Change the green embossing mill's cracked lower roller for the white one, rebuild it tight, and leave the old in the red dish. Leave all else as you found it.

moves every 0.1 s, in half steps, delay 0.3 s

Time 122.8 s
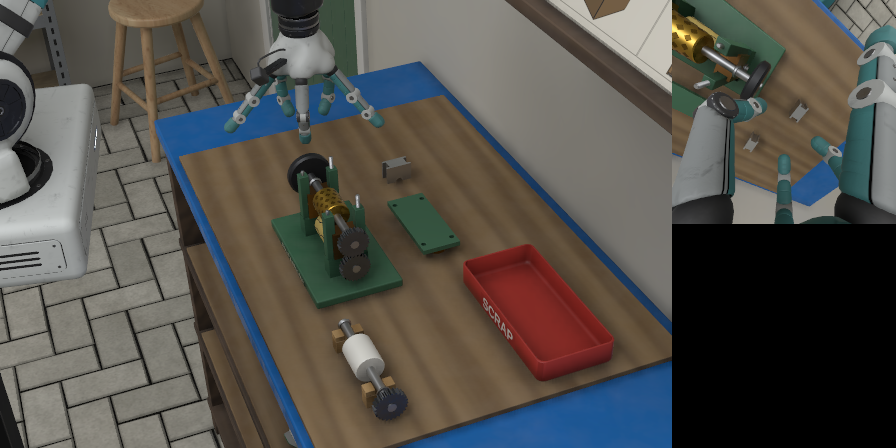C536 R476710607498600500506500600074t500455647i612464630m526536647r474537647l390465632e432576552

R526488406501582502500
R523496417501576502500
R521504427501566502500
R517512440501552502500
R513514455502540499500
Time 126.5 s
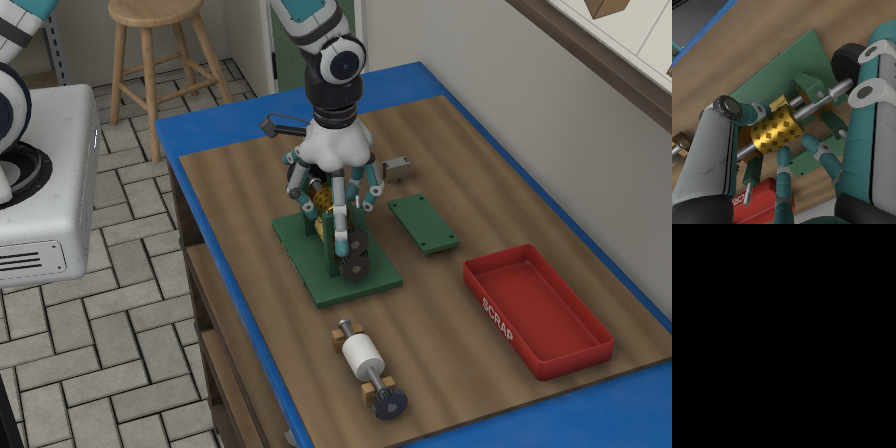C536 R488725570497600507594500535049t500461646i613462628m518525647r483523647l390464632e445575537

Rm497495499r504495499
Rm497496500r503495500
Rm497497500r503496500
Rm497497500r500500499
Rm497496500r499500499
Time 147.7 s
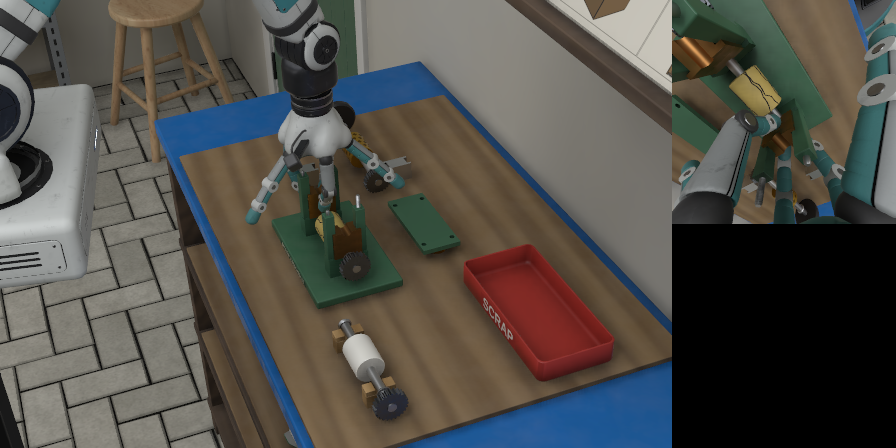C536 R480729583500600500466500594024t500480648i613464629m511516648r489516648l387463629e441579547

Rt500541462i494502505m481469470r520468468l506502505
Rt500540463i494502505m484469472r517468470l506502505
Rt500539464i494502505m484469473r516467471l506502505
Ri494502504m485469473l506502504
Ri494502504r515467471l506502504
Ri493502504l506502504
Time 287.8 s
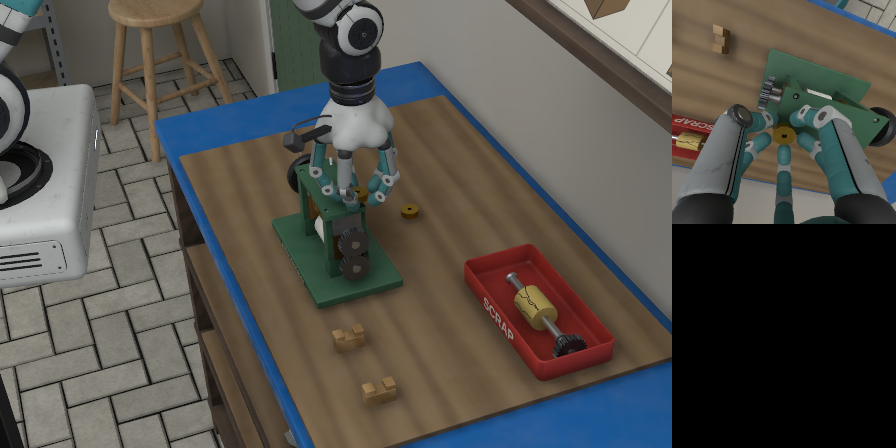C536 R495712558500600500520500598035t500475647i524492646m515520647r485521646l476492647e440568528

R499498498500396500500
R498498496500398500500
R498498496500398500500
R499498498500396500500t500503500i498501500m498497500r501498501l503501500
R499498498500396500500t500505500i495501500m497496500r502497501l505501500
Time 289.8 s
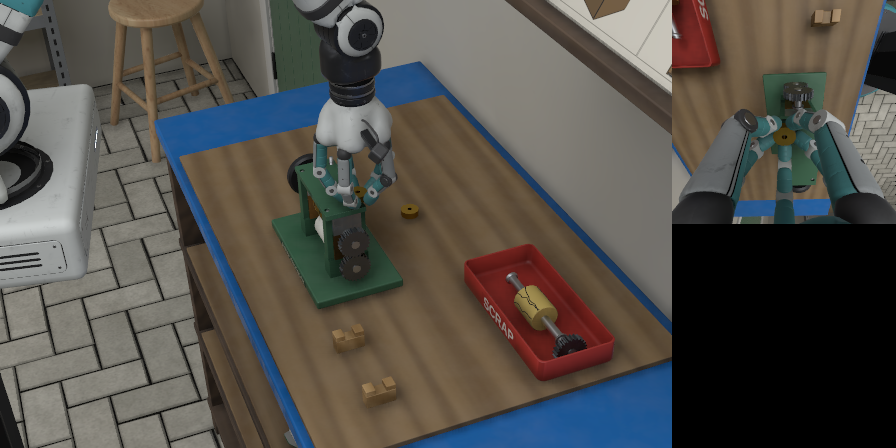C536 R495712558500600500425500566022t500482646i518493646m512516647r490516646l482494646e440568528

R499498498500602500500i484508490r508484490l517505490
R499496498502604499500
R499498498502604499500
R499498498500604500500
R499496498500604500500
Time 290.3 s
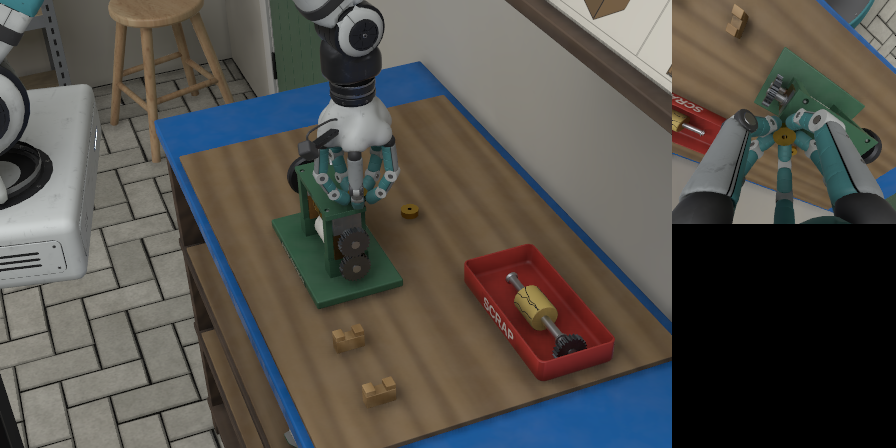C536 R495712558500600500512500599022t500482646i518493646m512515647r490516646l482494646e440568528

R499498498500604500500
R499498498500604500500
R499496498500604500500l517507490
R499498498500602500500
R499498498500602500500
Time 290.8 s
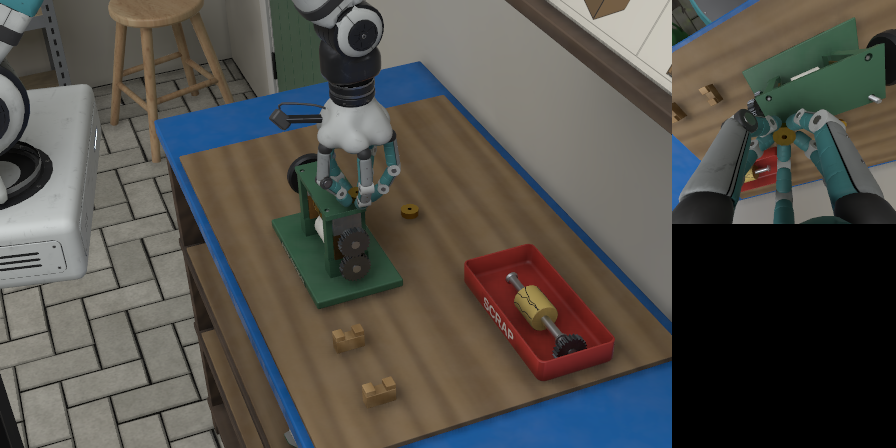C536 R495712558500600500589500546022t500481646i518493646m511516647r489515646l483493646e440568528

R499496498500604500500
R499496498499604498500
R499498498499604498500
R499498498502604499500
R501496497502604499500
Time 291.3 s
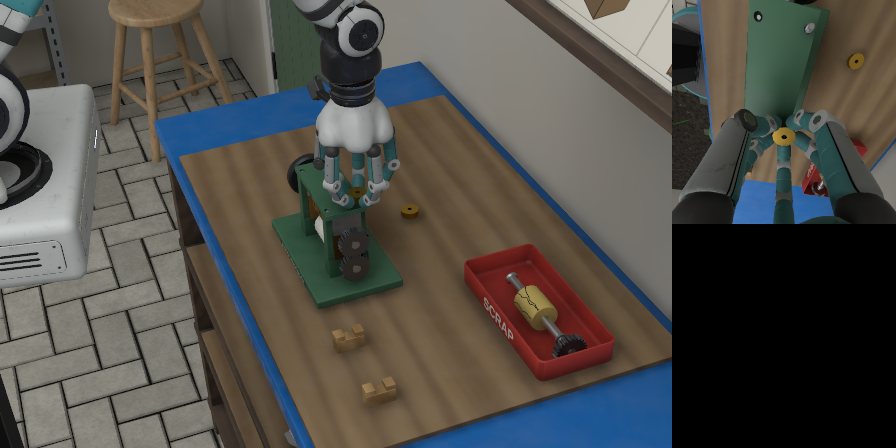C536 R495712558499600500588500453022t500481646i518493646m511516647r489515646l482494646e440568528

R499498498500604500500
R499498498500602500500
R499496498500602500500t500510495i488507493m491486492r507488493l514506492
R499496498500604500500t500504498i495503497m497495497r503495497l506503497
R499498498499602498500t500499500i500499500m501500500r499500500l500499500
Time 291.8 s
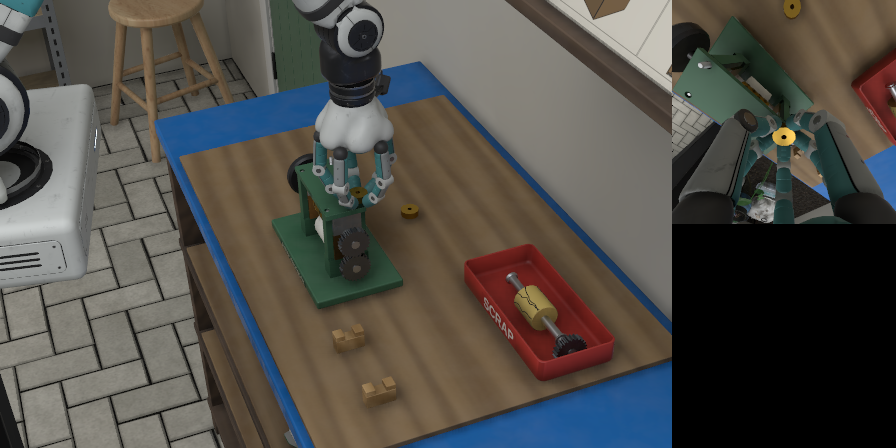C536 R495712558500600500511500401022t500481646i518494646m511516647r489515646l482494647e440568528

R498498496499568498500i500499500l500499500
R498498496500528500500t500499500i501500500m500500499r500500499l500499500
Rt500499499m500501499r500500499l499500499
Rt500497499i503500499m501502499r499501499l498499499
Rt500496500i504499500m502504500r497503500l496499500
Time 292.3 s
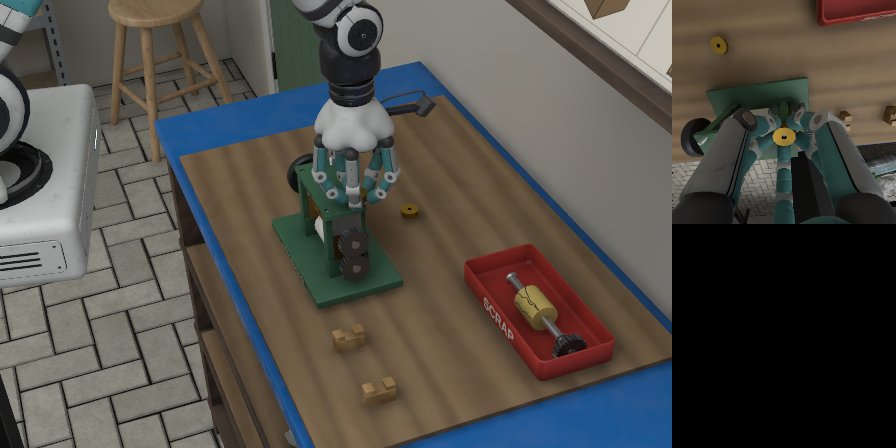C536 R495712558500600500431500427026t500480646i519492646m512517647r488517647l481493647e440568528

R499498498500496500500i503499500m502503500l497499500
R499498498500464500500r499501500
R496498497500424500500m501501500l499500500
R496498497500402500500i501500500
R499498498500398500500r500501500
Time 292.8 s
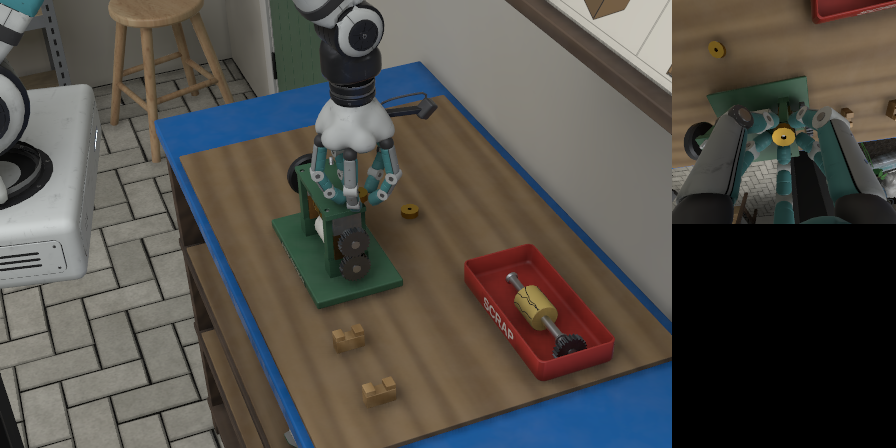C536 R495712558500600500430500428033t500476646i522492646m514520646r485520646l477492647e440568528

R499498498500398500500t500499500
R499498498500396500500
R496498497500396500500
R498498496500396500500
R499498498500396500500
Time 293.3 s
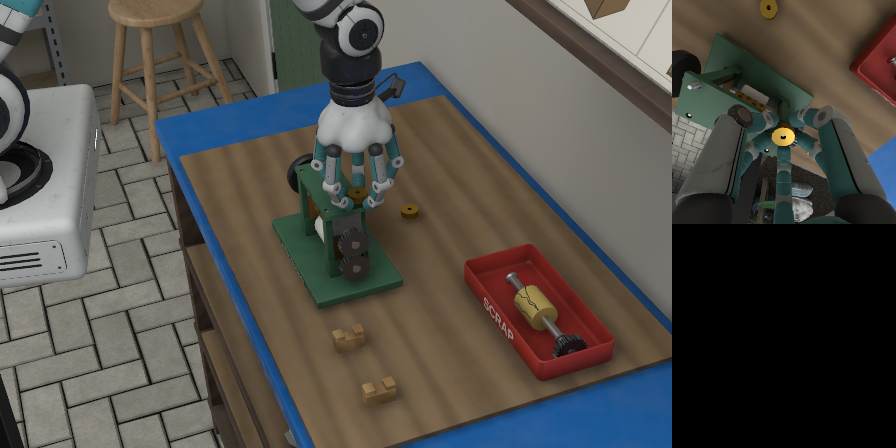C536 R495712558500600500507500400034t500475646i523492646m515521646r485520646l477492647e440568529

R499498498501398502500
R499498498501398502500
R499498498502396499500
R496498497502396499500
R496498497500398500500
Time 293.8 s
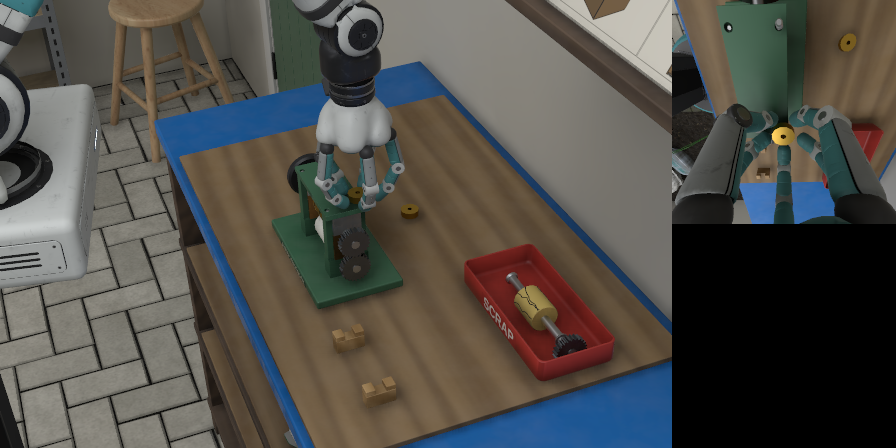C536 R495712558500600500586500450035t500475646i523492646m515521646r485521646l476492647e440568528

R499498498500398500500
R499498498500396500500
R499498498500396500500
R498498496500396500500
R498498496500396500500
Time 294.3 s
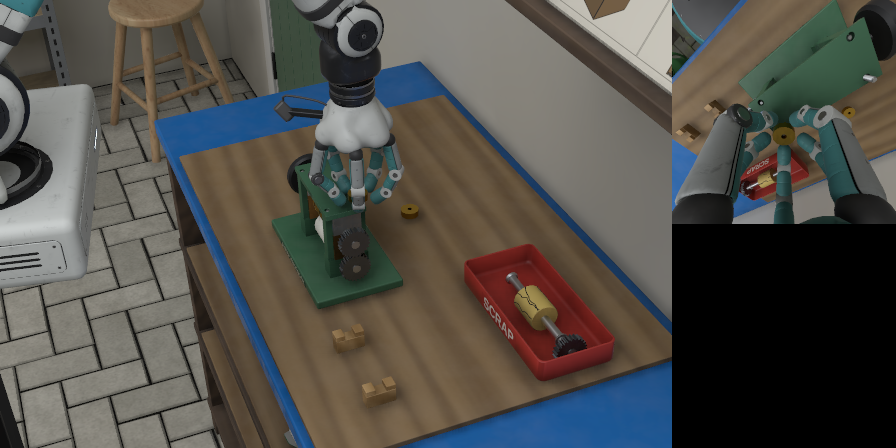C536 R495712558500600500591500542035t500475646i523492646m515521647r485521646l476492647e440568528

R499498498500396500500
R499498498500398500500
R497498499500398500500
R496498497502396499500
R498498496502396499500
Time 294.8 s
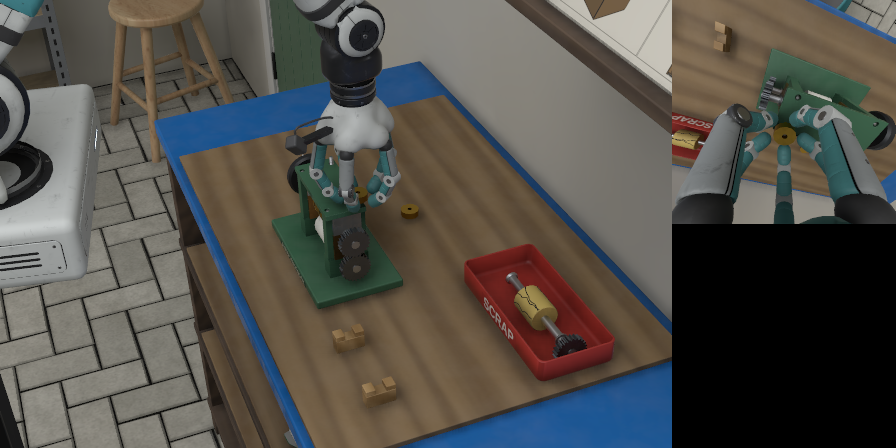C536 R495712558500600500516500599035t500475646i523492646m515521646r485521646l476492647e440568528

R499498498499396498500
R499498498499396498500
R497498499500398500500
R498498496500398500500t500503500i498501500m498497500r501498500l503501500
R499498498500396500500t500504500i496502500m498496500r502497500l505502500
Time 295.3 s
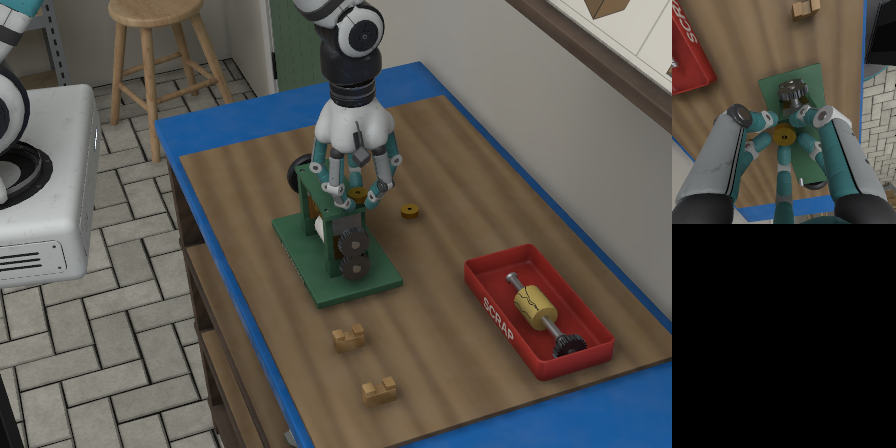C536 R495712558500600500427500569035t500475646i523492646m515521646r485521646l476492647e440568528

R499498498500416500500t500504500m497496500r502497500
R497498499500456500500t500504500i496501500m497496500r502496500l505502500
Rt500504500i496501500m497496500r502496500l505502500
R498498496t500504500i501500500m500500499r503496500l501500499
Rt500502499i497501498m497496497r502498498l505502497
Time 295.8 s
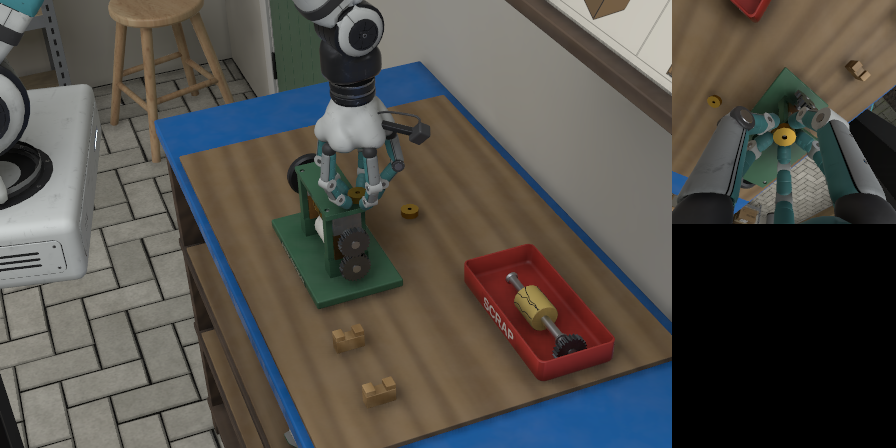C536 R495712558500600500401500485029t500478646i521493646m513518647r487519646l480493647e440568529

R498498496502520499500t500506496i490503494m493490493r506492494l512504493
R498498496502560499500t500510494i484505492m490485491r510487491l517506491
R499498498500592500500t500508496i488504494m492489494r507490494l514505493
R499496498500602500500t500509495i487505493m491488493r508489493l515505492
R499496498500604500500t500511494i485505492m489487491r509488492l517505490
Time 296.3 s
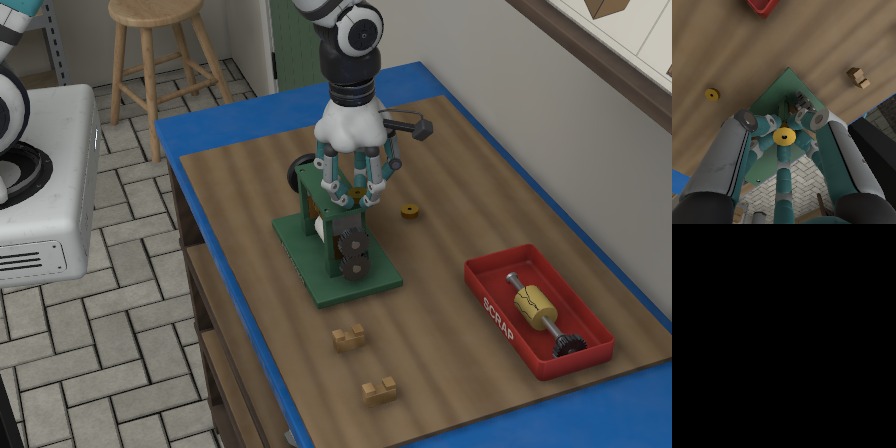C536 R495712558500600500401500485024t500481646i519494646m512516646r488516646l482494647e440568528

R498498496500604500500i484506491m488486490r510487491l518505489
R499498498500604500500
R499496498500604500500
R499496498500604500500m487486490
R499496498502604499500
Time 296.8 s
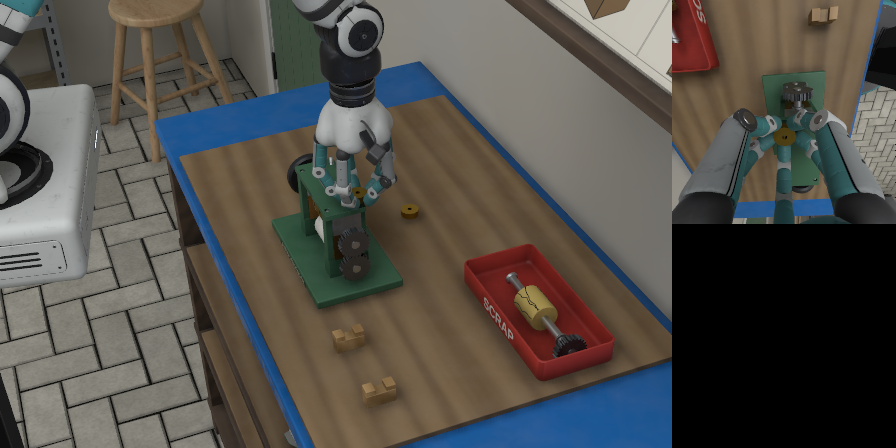C536 R495712558500600500428500569023t500481646i518494646m512515646r488516646l483494646e440568528

R499496498502604499500
R499496498500602500500
R499496498500602500500
R499496498500604500500
R499496498500604500500
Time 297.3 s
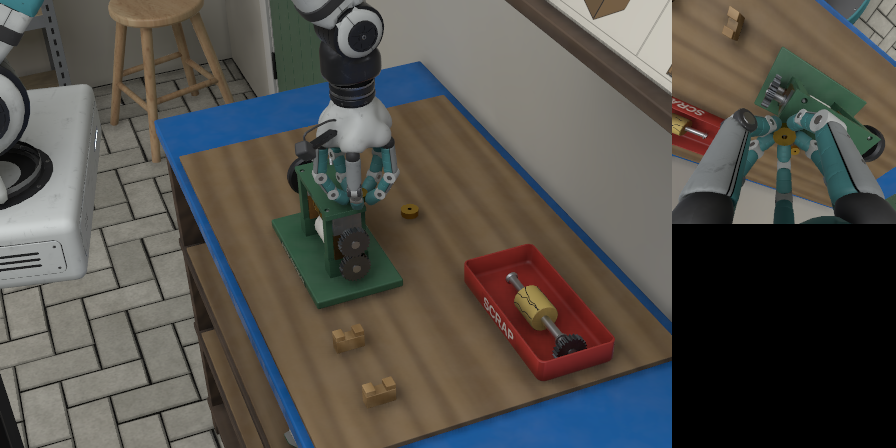C536 R495712558500600500517500599023t500481646i519494646m512516646r489516646l483494646e440568528

R499496498500604500500
R499496498500604500500
R499496498500604500500
R499496498499604498500
R499496498499604498500
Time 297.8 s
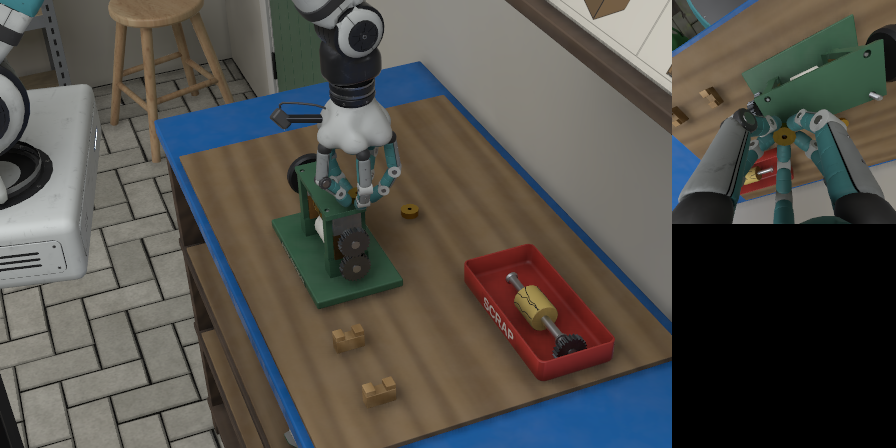C536 R495712558500600500591500543022t500481646i518494646m512515646r489516646l483494646e440568528

R499496498502602499500
R501496497502602499500
R501496497500604500500i483504491
R499496498500604500500
R499496498500604500500
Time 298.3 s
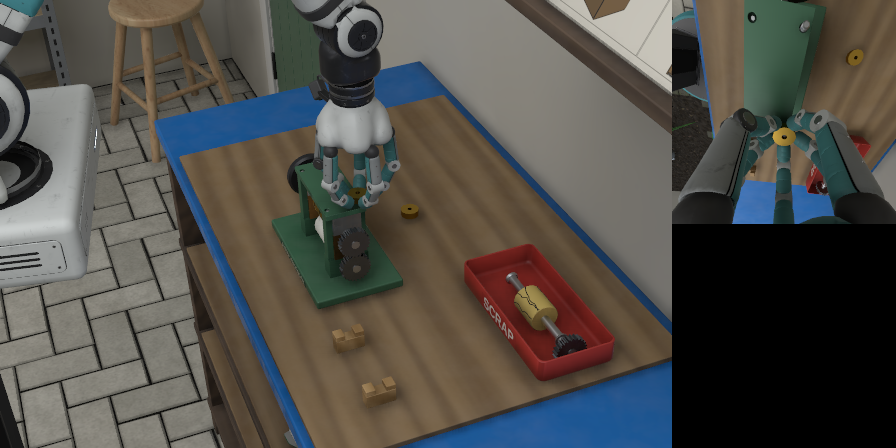C536 R495712558500600500586500450022t500481646i518494646m511515646r488515646l483494646e440568528

R499496498500604500500
R499496498500604500500
R499496498500604500500t500508496i488504494m491490494r507491494l513504493
R499496498500602500500t500502499i497501499m497497499r502497499l504501499
R499498498499596498500t500499500i501500500m500500499r500501500l500499500
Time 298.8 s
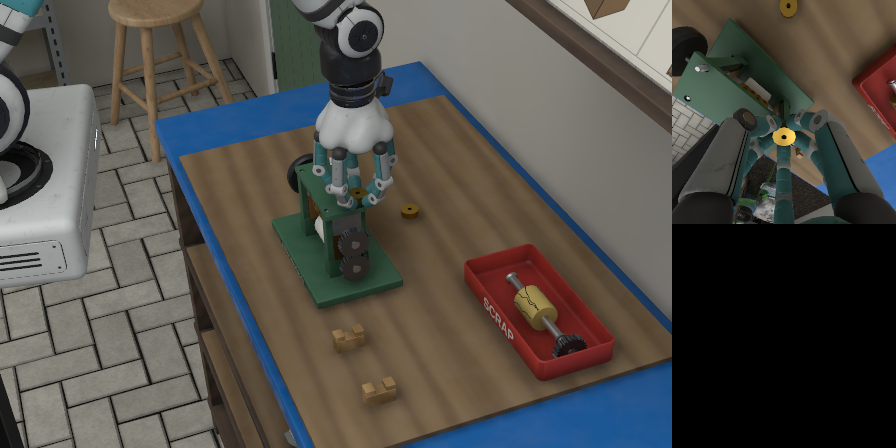C536 R495712558500600500507500400022t500481646i518494646m511515646r488515646l483494646e440568528

R498498496499560498500m500500499l499500500
R498498496500522500500t500499499m500500499r500500499l500500499
Ri501500499m500501499r499500499l500500499
Rt500497500i503499500m501503500r498502499l498499499
R499498498500492500500t500497500m502503500
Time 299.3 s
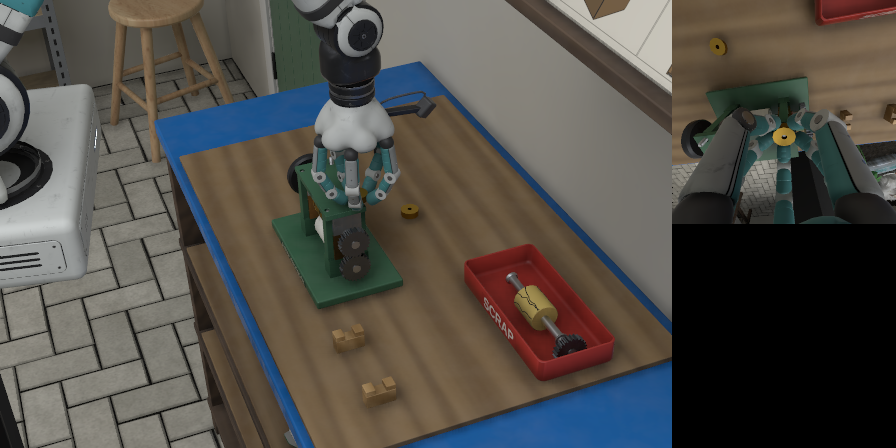C536 R495712558500600500431500428026t500480646i520494646m512517647r487517646l481493647e440568529

R499498498500456500500i502499500m501502500l498499499
R496498497500418500500t500499500m501501500l497499500
R496498497500400500500t500499501i501500501r500501501
R499498498500398500500
R499498498500398500500i501500501
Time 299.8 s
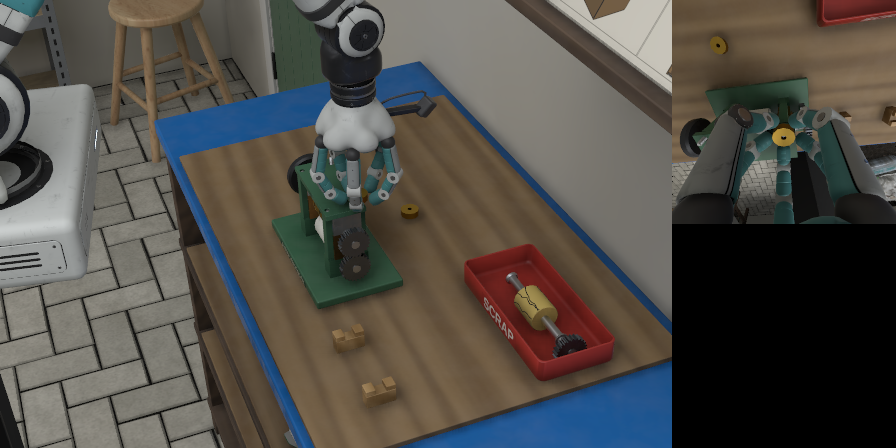C536 R495712558500600500440500420032t500476646i522493646m514519646r486519645l478493646e440569529

R498498496500396500500i501500500m501501500
R496498497500396500500
R499498498501396502500
R499498498501396502500
R499498498502398499500
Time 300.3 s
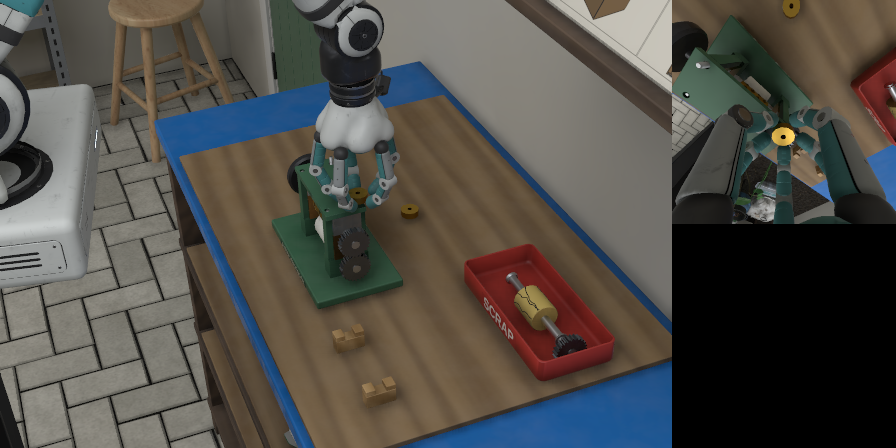C536 R495712558500600499530499405034t500475647i523493647m514520646r485520646l476492646e440568529

R496498497502398499500
R498498496500396500500
R499498498500396500500
R499498498500396500500
R499498498500398500500
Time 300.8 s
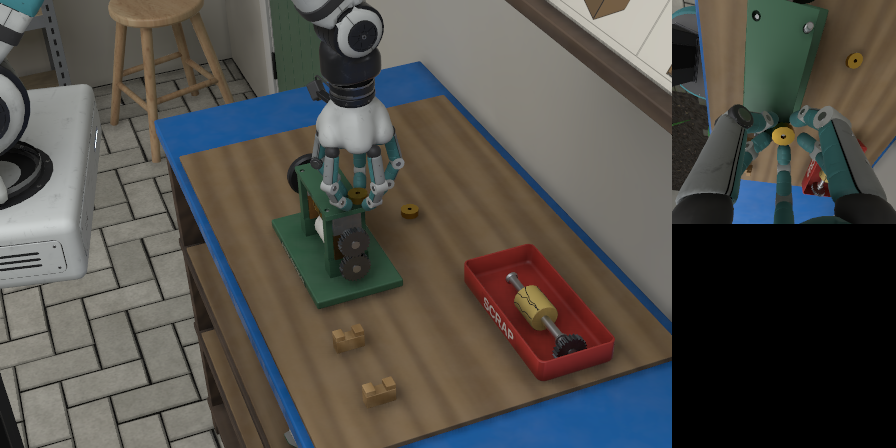C536 R495712558500600500596500471034t500475647i524492647m515521646r485520646l476492646e440568528

R499498498500398500500
R497498499500396500500
R496498497500396500500
R498498496500396500500
R499498498500396500500
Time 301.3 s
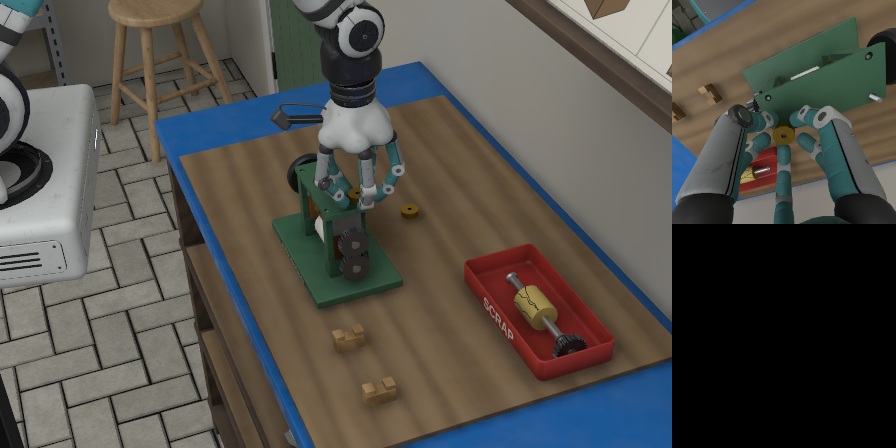C536 R495712558500600500578500562034t500475647i524492647m515521646r485520646l476492646e440569528

R499498498500398500500
R499498498502398499500
R498498496502396499500
R496498497500396500500
R497498499499396498500
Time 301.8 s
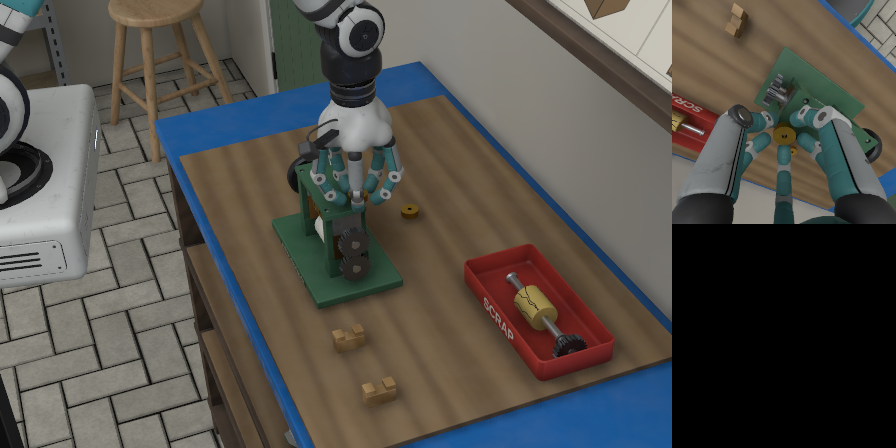C536 R495712558500600500493500600034t500475647i524492647m515521646r485520646l476492646e440569529

R499498498500396500500
R498498496500398500500i499500500
R498498496500398500500t500504500i496501500m498497500r502497500l503501500
R497498499500396500500t500505500i495501500l504502500
R499498498502424499500t500505500i495501500m498497500r503497500
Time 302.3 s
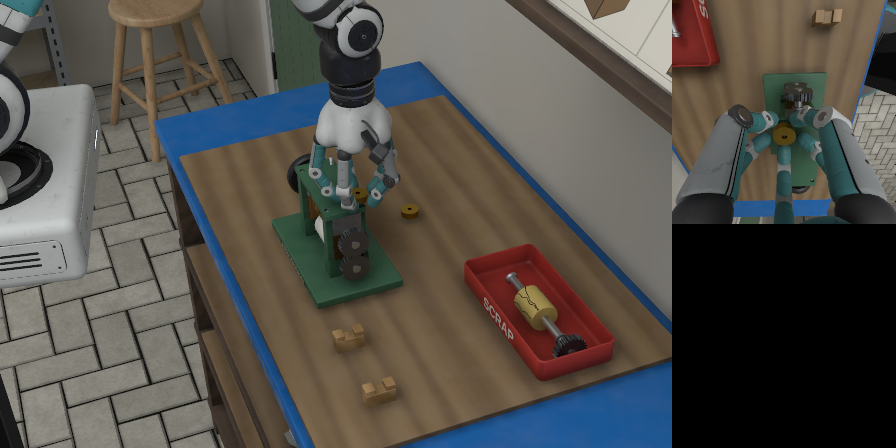C536 R495712558500600500413500550034t500475647i524492647m515521646r485520646l476492646e440568529

R499498498502466499500t500505500i495502500m498497500r503496500l504502500
R498498496500492500500t500501500i495502500m498497500l504501500
Ri499500500m497496500r500501500l505501500
Rt500504498i495501497m498497498r503496497l504501498
Rt500510495i488504493m494492495r508490494l510503494
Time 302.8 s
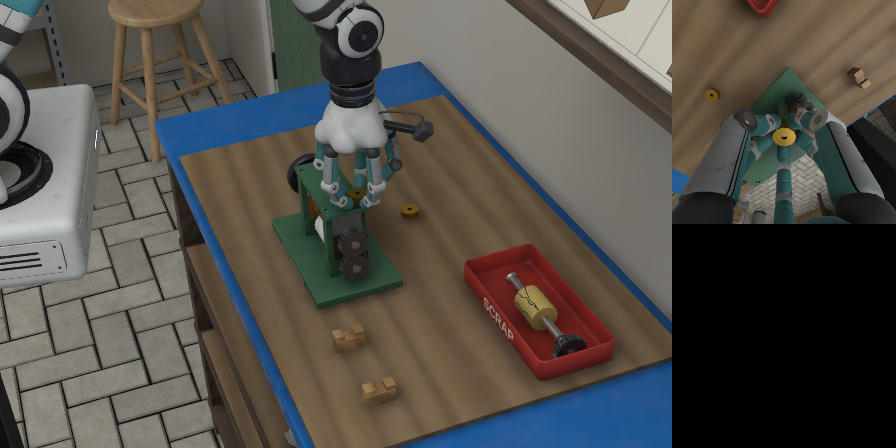C536 R495712558500600500402500480026t500480647i519494647m513518646r487517647l480494646e440568528

R499498498500510500500t500514492i482506489m490487490r511485490l516505489
R497498499500548500500t500514493i482506489m490486490r512485490l518506489
R497498499500584500500l517505490
R497496499500600500500m489488491l517504491
R499496498500604500500r510485490l517503491
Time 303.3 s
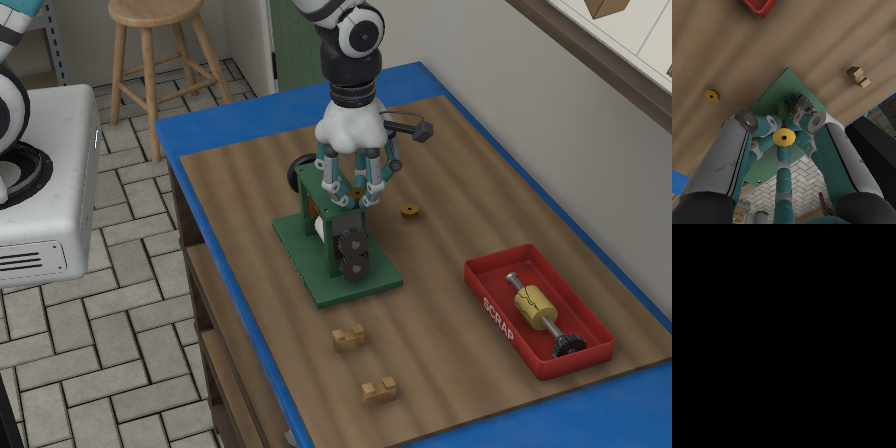C536 R495712558500600500401500487023t500482646i517494646m512515646r488516646l482495646e440569528

R499496498502604499500i483507490
R499496498502604499500
R499496498500604500500
R499496498500602500500
R500496500500602500500
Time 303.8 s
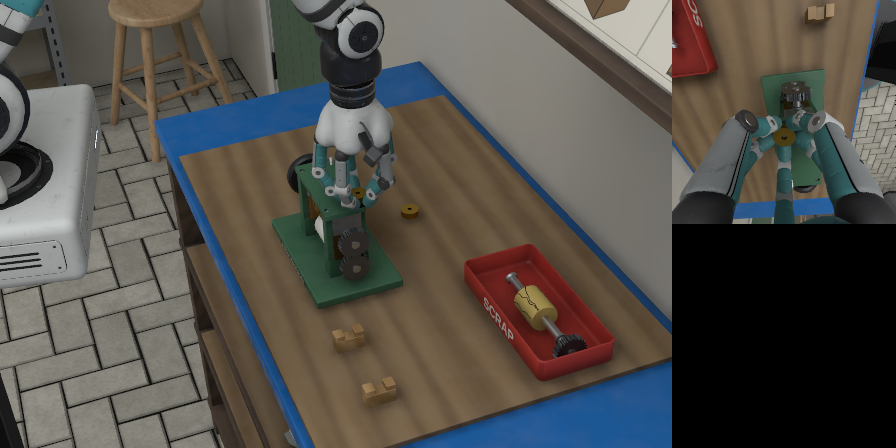C536 R495712558500600500431500572022t500482646i517494646m512515646r489516646l482495646e440568528

R500496500500604500500m488489491r510484490
R500496500500604500500
R500496500500604500500
R500496500500604500500
R501496497502604499500
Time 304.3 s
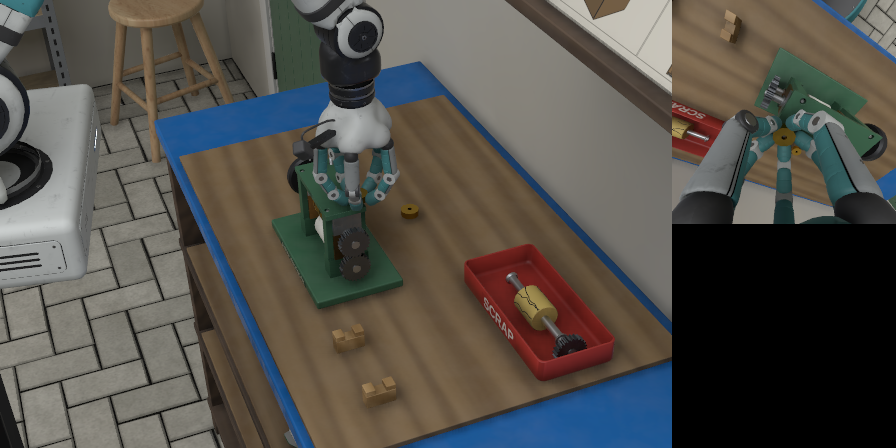C536 R495712558500600500520500598022t500482647i517494646m512515646r488516646l482495646e440569529

R501496497501604497500
R501496497500604500500
R501496497500604500500i483507490m488489491r510485490l518503490
R501496497500604500500
R501496497502602499500
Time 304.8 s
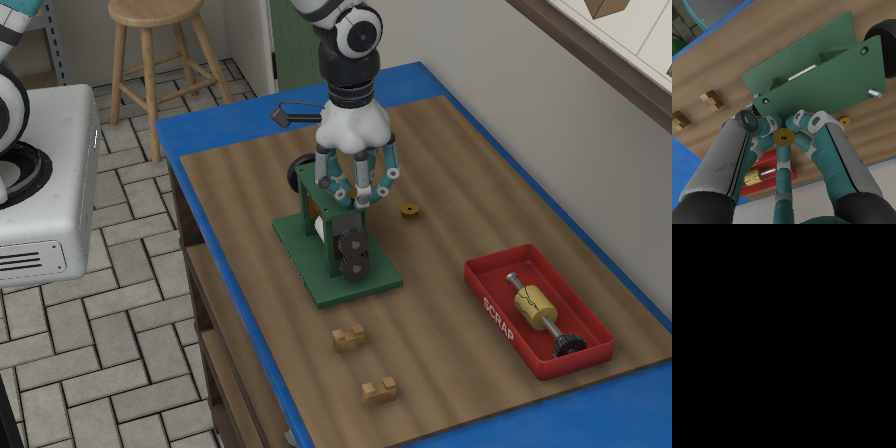C536 R495712558500600500592500539022t500482647i517494646m512515646r488516646l482494646e440568529

R501496497502602499500
R500496496499604498500
R500496496499604498500
R500496496500604500500
R500496496500604500500
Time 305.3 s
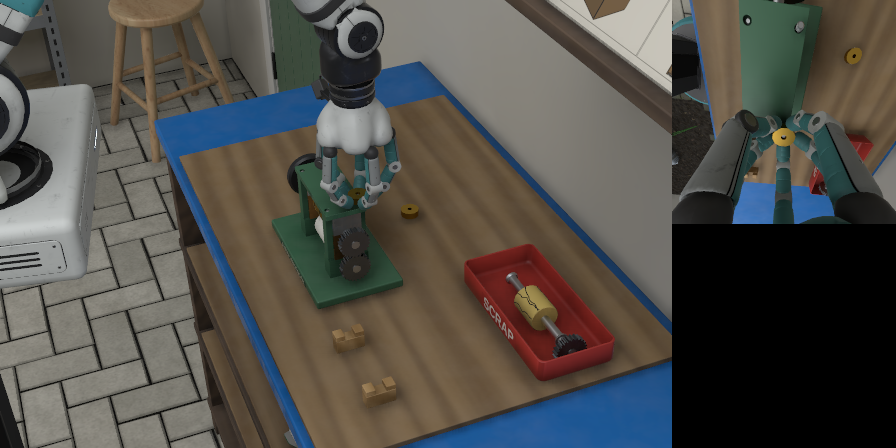C536 R495712558500600500584500446022t500482647i517494646m511516646r488515646l482494646e440569528

R498498496500604500500
R498496496500604500500r512486491
R498496496500604500500t500512494i485505492m491490493r510488492l515504492
R498498496500602500500t500505498i494502497m496496498r504495497l507502497
R498496496499602498500t500499500i501500500m500501500r500499500l500499500
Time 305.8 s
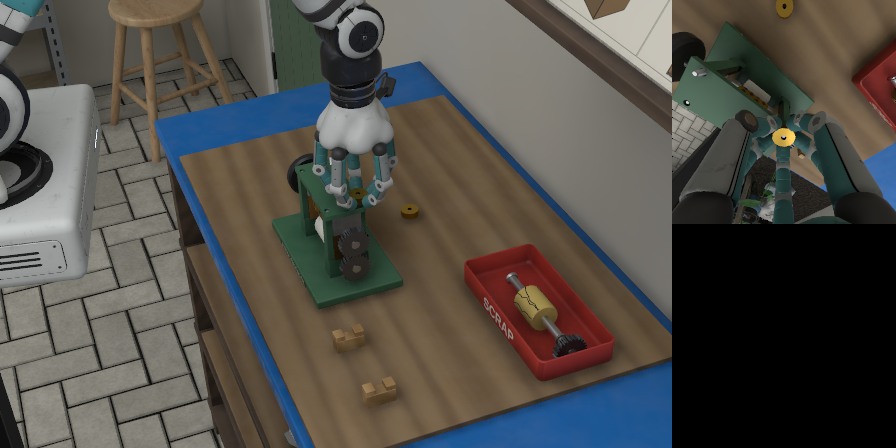C536 R495712558500600500503500400022t500482647i517495646m511516645r488515646l482494646e441569529

R498498496499574498500r499500500l500499500
R496498497500532500500t500499499m500501499l500499499
Ri501500499r499500499l500499499
R499498498t500498499i502500499m501502499r499502499l498499499
Rt500496500i504499500m503504500r498504500l496499500
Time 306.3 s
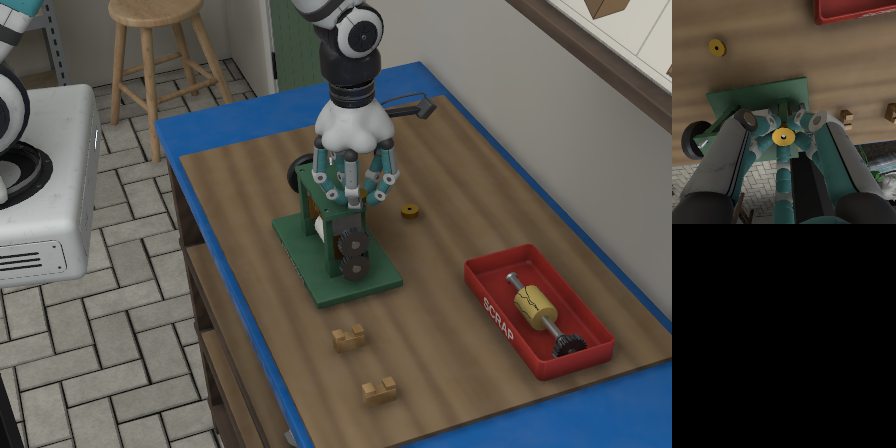C536 R495712558500600500430500429026t500480647i519494647m512517646r487517647l480493647e440568528

Rm502503500r498503500l496499500
R499498498500498500500i503499500m502502501r499502500l498499500
R499498498500468500500
R496498497500428500500m500500501
R496498497500404500500l500500501
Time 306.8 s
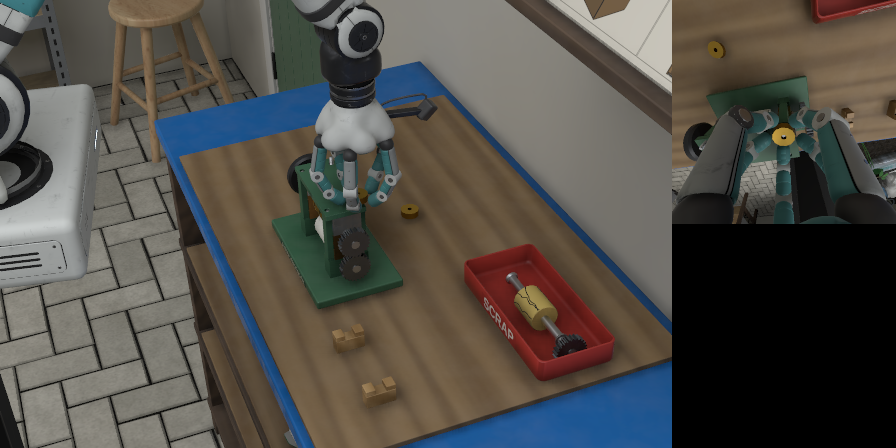C536 R495712558500600500429500429034t500476647i522493647m514520645r485520646l476492646e440569528

R499498498500398500500
R499498498500396500500
R499498498502396499500
R498498496502396499500
R498498496500398500500
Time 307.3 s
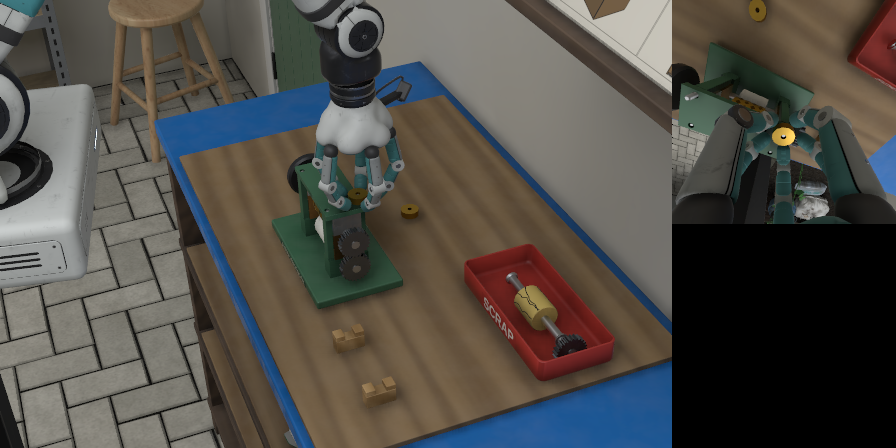C536 R495712558500600500495500400034t500475647i523493646m514521646r485520646l476492647e440569529

R499498498500398500500
R499498498500396500500
R499498498500396500500
R497498499500396500500
R497498499500396500500
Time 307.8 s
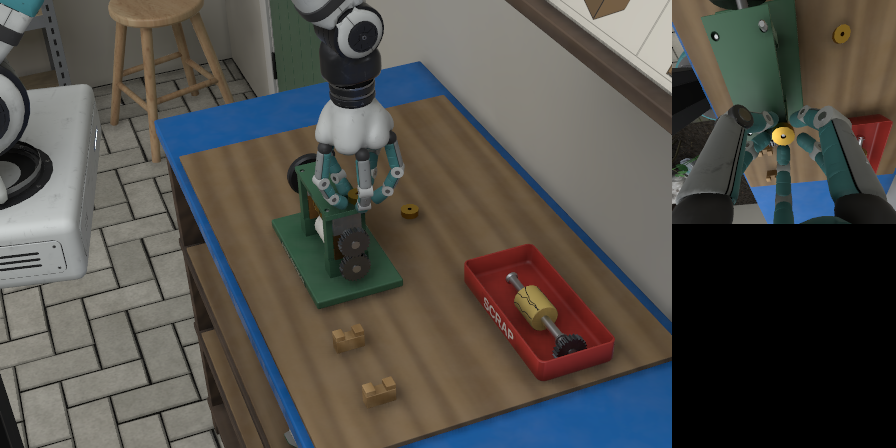C536 R495712558500600500580500440034t500475647i523493646m514520646r485520646l476492647e440569528

R498498496500398500500
R498498496500398500500
R499498498500396500500
R499498498500396500500
R499498498500396500500
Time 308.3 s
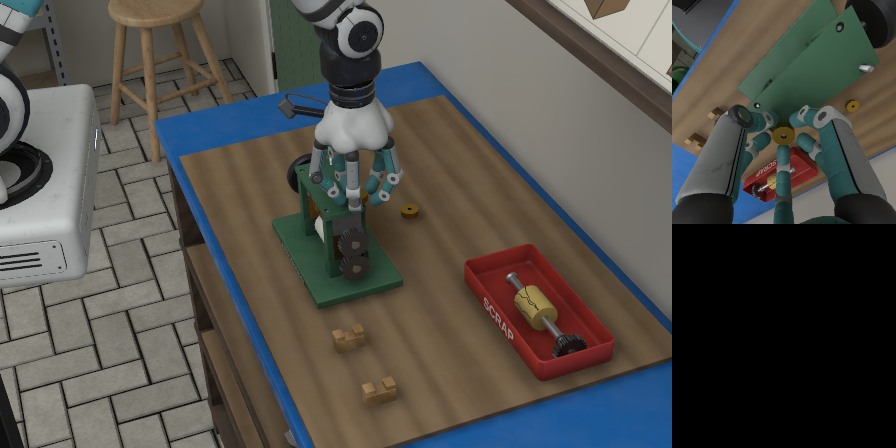C536 R495712558500600500595500532034t500475647i523493646m514520646r485520646l476492647e440569529

R496498497500396500500
R496498497500398500500
R499498498500398500500
R499498498500396500500
R499498498500396500500
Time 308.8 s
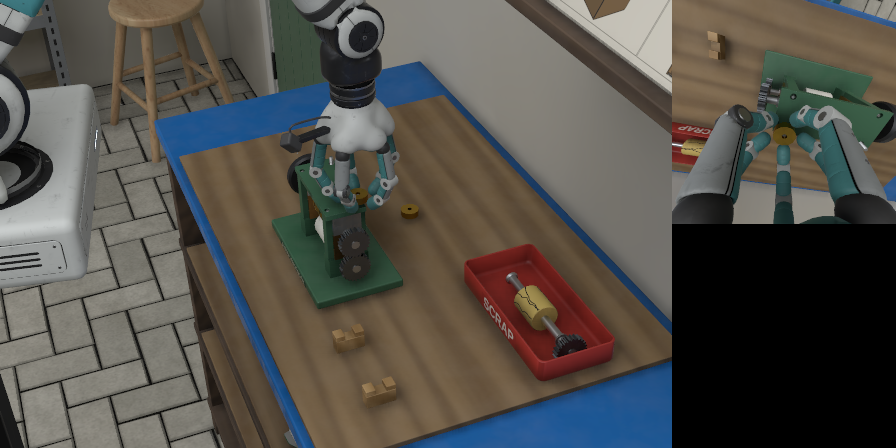C536 R495712558500600500527500596034t500475647i523493646m514520646r485520646l476492647e440569529

R496498497500396500500
R496498497502396499500
R499498498502398499500
R499498498500398500500
R499498498500396500500t500503500i498501501m499498500r502499501l504502500
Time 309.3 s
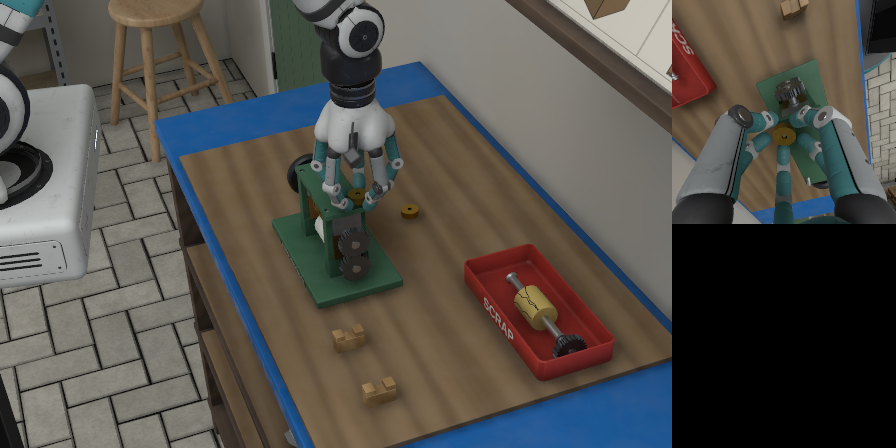C536 R495712558500600500436500577034t500475647i523493646m514520646r485520646l476492647e441569529

R499498498500396500500t500505500i496501501m498496500r503497501l505502500
R498498496500414500500t500505500i496501500m498496500r503497500l506502499
R498498496500452500500t500505500i494502500m497496500r504495500l506502500
Rt500505500i494502500m497496500r503495500l503501500
Rt500500499m500500499r500499500l501501500
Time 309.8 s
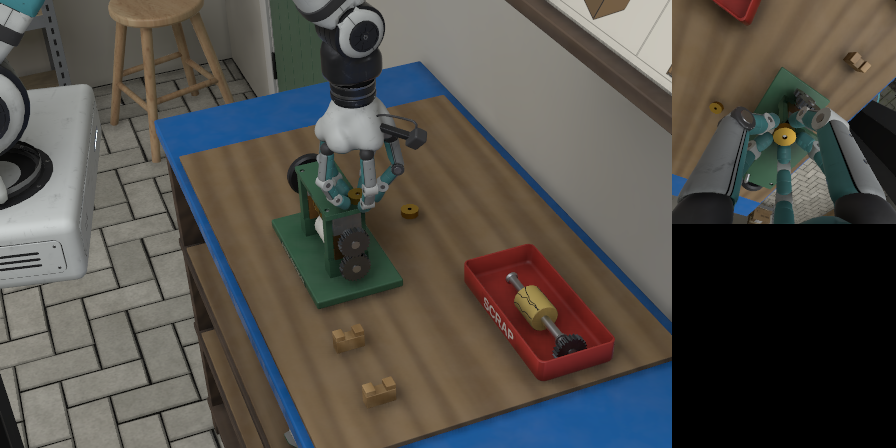C536 R495712558500600500400500492029t500479647i521493647m513518647r486519647l479493647e441569529

Rt500507496i491503495m494491495r506492494l510505494
R497500499502518499500t500515492i481506487m488483488r513483487l521508487
R497498499502558499500t500518490i477507484m486479485r516479484l525510483
R496496497500590500500t500515492i479508486m487482487r513481487l522508486
R496496497500602500500t500517490i477510484m485480485r513478484l524508484
